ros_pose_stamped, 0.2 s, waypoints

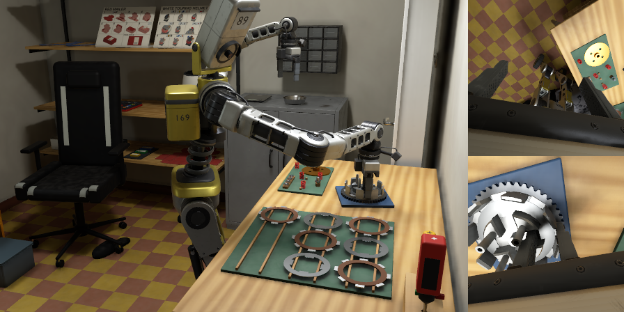R 524 -221 41, 0 0 -100, -19 -98 0, 29. L 378 332 351, 0 0 -100, 35 -94 0, 110. Base. Camera -76 -1640 640, 11 95 -30, 99 -12 -1
right_pose: {position: {x: 0.5244, y: -0.2214, z: 0.0409}, orientation: {x: -0.995, y: 0.095, z: -0.001, w: 0.001}}
right_gripper: {position: 0.0290}
left_pose: {position: {x: 0.3781, y: 0.3316, z: 0.3507}, orientation: {x: -0.984, y: -0.178, z: 0.000, w: 0.000}}
left_gripper: {position: 0.1100}
base: {forward: 0.0000, left: 0.0000, turn_left: 0.000}

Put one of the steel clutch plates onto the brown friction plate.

right_pose: {position: {x: 0.5237, y: -0.2217, z: 0.0607}, orientation: {x: -0.995, y: 0.096, z: 0.000, w: 0.001}}
right_gripper: {position: 0.0291}
left_pose: {position: {x: 0.3784, y: 0.3314, z: 0.3508}, orientation: {x: -0.984, y: -0.178, z: 0.000, w: 0.001}}
